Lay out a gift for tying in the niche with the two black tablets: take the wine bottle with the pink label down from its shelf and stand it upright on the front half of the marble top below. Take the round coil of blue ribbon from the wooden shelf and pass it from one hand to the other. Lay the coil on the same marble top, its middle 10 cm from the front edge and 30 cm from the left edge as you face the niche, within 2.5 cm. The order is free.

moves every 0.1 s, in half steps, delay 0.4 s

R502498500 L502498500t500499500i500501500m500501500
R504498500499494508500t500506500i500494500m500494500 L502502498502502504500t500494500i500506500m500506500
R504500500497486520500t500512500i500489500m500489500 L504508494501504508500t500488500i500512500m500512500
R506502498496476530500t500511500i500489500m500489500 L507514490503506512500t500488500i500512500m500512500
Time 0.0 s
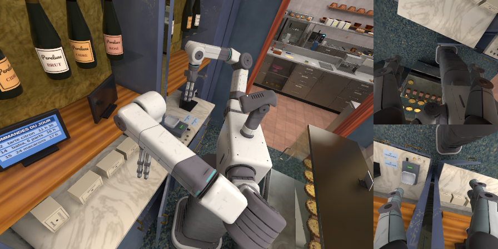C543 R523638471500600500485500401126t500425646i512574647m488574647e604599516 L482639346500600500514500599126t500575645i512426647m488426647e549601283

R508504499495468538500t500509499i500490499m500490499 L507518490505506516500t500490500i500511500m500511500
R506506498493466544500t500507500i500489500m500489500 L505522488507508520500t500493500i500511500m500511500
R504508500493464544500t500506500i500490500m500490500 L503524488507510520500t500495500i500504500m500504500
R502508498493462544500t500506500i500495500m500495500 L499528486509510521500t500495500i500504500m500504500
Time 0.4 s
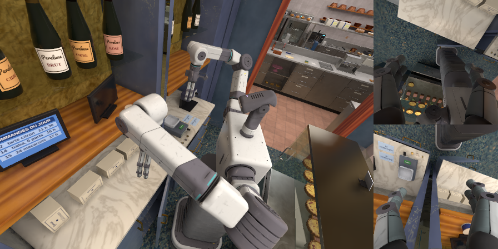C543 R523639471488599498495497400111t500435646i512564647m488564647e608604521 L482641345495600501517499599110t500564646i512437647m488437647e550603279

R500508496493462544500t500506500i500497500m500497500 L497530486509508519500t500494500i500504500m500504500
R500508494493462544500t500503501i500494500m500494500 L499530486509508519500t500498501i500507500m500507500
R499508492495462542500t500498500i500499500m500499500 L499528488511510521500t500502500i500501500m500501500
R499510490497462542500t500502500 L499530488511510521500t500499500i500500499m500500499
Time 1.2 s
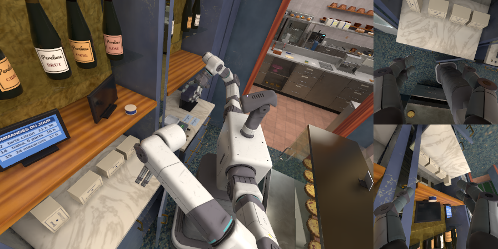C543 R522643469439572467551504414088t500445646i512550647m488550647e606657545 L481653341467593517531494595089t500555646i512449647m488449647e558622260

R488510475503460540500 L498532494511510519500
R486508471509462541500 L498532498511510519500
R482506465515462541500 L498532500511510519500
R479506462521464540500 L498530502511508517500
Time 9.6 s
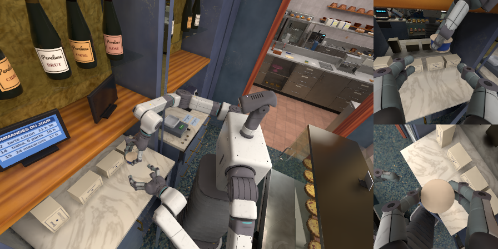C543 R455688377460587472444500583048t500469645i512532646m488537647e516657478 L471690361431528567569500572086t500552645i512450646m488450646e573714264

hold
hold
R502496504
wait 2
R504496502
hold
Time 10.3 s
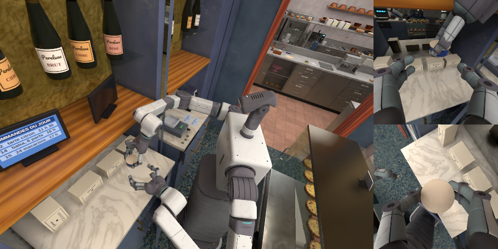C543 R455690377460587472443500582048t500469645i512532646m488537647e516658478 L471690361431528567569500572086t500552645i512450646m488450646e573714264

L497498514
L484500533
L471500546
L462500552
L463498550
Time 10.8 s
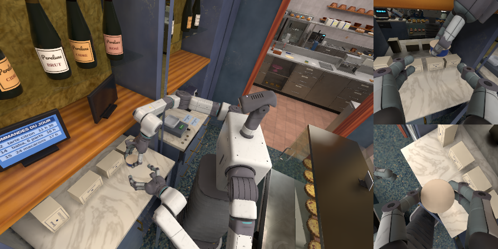C543 R456690377460587472443500582048t500469645i512532646m488537647e516658478 L470690362431528567569500572086t500552645i512450646m488450646e572714265

L467498542
L476498534t500498500i500501500m500501500
L482496527t500494500i500504500m500504500
L489496517t500497500i500503500m500503500
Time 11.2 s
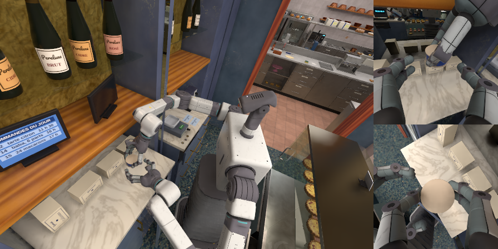C543 R455690377460587472443500582048t500469645i512532646m488537647e516658478 L462691372431528567569500572086t500552645i512450646m488450646e557716269

L495496510t500498500
Lt500494500i500505500m500505500
Lt500501500i500501500m500501500
Lt500497500i500504500m500504500
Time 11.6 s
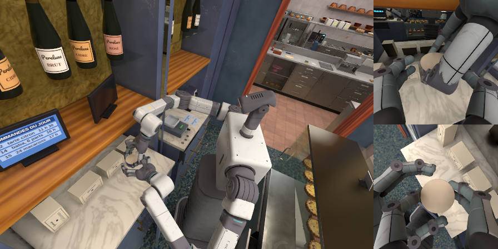C543 R455690377460587472443500582048t500469645i512532646m488537647e516657478 L457691378431528567569500572080t500548645i512452646m488452646e550718274

Lt500501500
Lt500497500i500505500m500505500
Lt500497500i500505500m500505500
Lt500495500i500505500m500505500
Lt500495500i500505500m500505500
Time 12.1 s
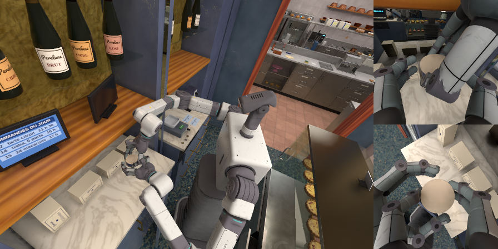C543 R455690377460587472443500582048t500469645i512532646m488537647e516657478 L457691378431528567569500572074t500546645i512456646m488456646e550718275

Lt500495500i500505500m500505500
Lt500495500i500505500m500505500
Lt500495500i500505500m500505500
Lt500495500i500505500m500501500
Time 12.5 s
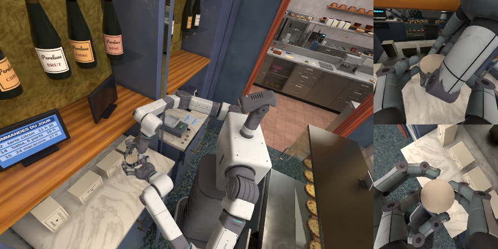C543 R455690377460587472443500582048t500469645i512532646m488537647e516657478 L457691378431528567569500572064t500542645i512461646m488461646e550718275

Lt500499500i500501500
Lt500496500i500503500m500503500
Lt500492499i500506499m500507499
Lt500489498i500509499m500510499
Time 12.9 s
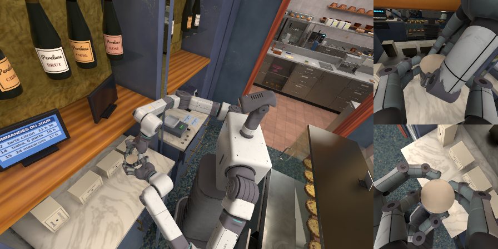C543 R455690377460587472443500582048t500469645i512532646m488537647e516657478 L457691378431528567569500572056t500537646i512465647m488464647e550718275

hold
Lt500488498i500511498m500509499
hold
hold
hold
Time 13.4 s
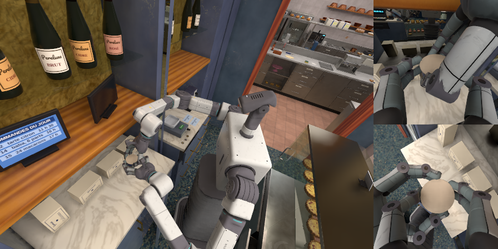C543 R455690377460587472443500582048t500469645i512532646m488536647e516657478 L457691378431528567569500572052t500535645i512466647m488466647e550718275

hold
L506498502
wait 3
Rt500505499i500498500m500494499
Rt500501500i500499500m500500501
Rt500499500i500501500m500501500
Rt500499500i500502500m500502500
Rt500498500i500503500m500502500
Rt500498500i500503500m500503500
Rt500489500i500508500m500508500
Rt500486500i500510500m500509500
Rt500489500m500505499
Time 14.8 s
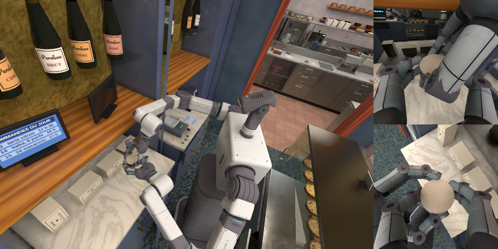C543 R455690377460587472443500582052t500467645i512533646m488538647e516657478 L457691378431528567569500572052t500535645i512466647m488466647e550718275

Rt500495500i500505500m500501499
hold
Rm500499500
R508486505t500495500i500506500m500504500 L504510498e512508503
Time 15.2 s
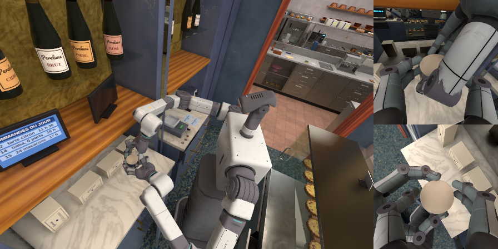C543 R455690377460587472443500582073t500455645i512542646m488546647e516657478 L457691378431528567569500572052t500535645i512466647m488467647e550719275

R517468511 L509538491
R525450518 L509564485500496500500
R531444520m500502500 L503580480500492500500
R529440520 L494592476500490500500
R525446518 L484592473500488502500
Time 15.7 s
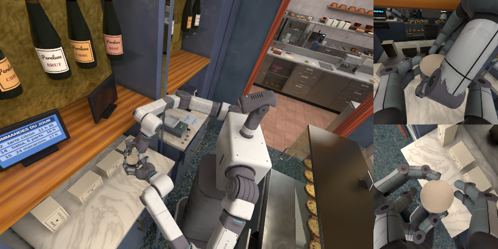C543 R456688377460587472443500582079t500451645i512547646m488547646e516656479 L457693377431528567570500572052t500535645i512466647m488467647e553720274

R521456515 L474592470500486500500
R517464513 L468588470500484500500
R513472511 L464586465500480500500
L464584463500478500500
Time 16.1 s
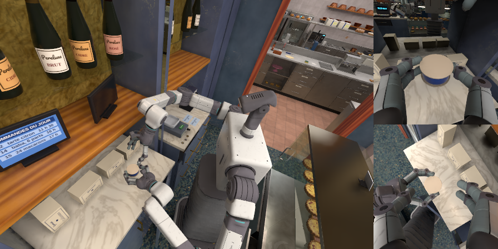C543 R462677381460587472443500582084t500449645i512550646m488549646e517651482 L456711372427528563565500576052t500535645i512466647m488467647e565722272

L467580460498478500500
L469580456498478500500
L469580454500478500500
L473582452500478500500
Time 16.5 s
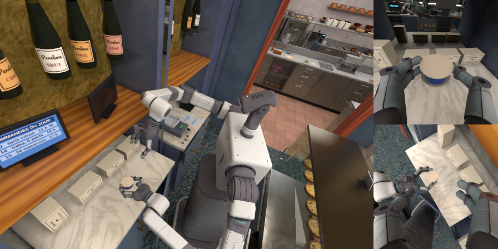C543 R464670383460587472443501582084t500449645i512550646m488549646e518648484 L448731364420527553555499584052t500535645i512466647m488467647e570728278

L481580457500480500500
L489578461500484500500
L494572470500488500500e510518531
L498568478498492500500e504516526
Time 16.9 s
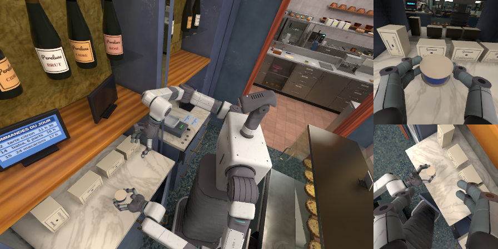C543 R464670383460587472443500582084t500449645i512550646m488549646e518648484 L442747355413528541542500591052t500535645i512466647m488467647e574733283

L501556488498494500500e497508514
L500546494e490500503
L502532498
hold
